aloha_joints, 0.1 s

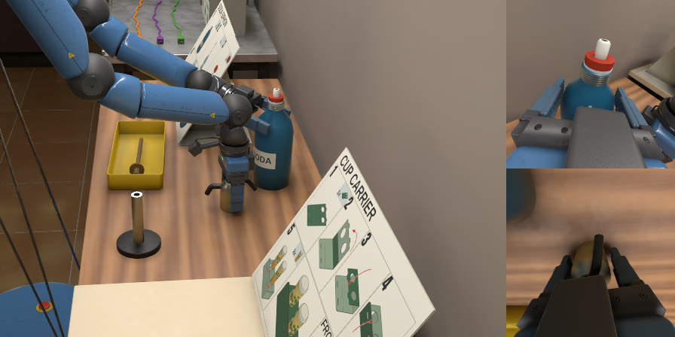R joints 1 20 58 0 -78 0, 545 -220 25, 0 0 -100, -2 -100 0, 68. L joints -22 29 36 118 -29 -126, 673 -127 170, 66 -73 -17, -74 -67 0, 90. Torso joints 792. Base. Camera 154 -1592 894, 27 83 -48, 96 -28 4
[-0.385, 0.504, 0.629, 2.054, -0.502, -2.192, 0.95, 0.011, 0.357, 1.011, 0.004, -1.368, 0.008, 0.73, 0.792, 0.000, 0.000, 0.000]

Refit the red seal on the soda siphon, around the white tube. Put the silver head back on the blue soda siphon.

[-0.385, 0.502, 0.632, 2.051, -0.501, -2.188, 0.84, 0.010, 0.356, 1.014, 0.004, -1.370, 0.008, 0.49, 0.792, 0.000, 0.000, 0.000]
